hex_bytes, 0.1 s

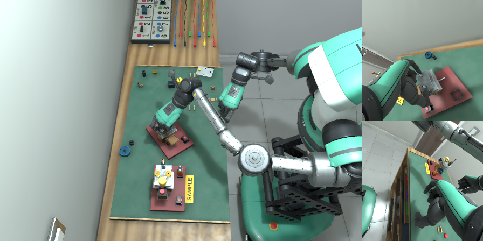R 195 1031 739, 2 100 0, -52 1 -85, 39, tips 15 10 115, 15 84 116, 6 43 75, -10 40 66, -21 39 60. L -67 1041 694, -1 100 4, 83 -1 55, 34, tips 15 -13 111, 15 -80 112, 6 -45 63, -10 -43 56, -22 -42 51. Base. Camera 1157, 0 82 57, 100 0 0

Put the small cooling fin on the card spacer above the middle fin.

8008008008008008009718008008008008008008008008008008008008008008008007FF80C800800800CDE800800800800800800800800800800800800800800800800800800
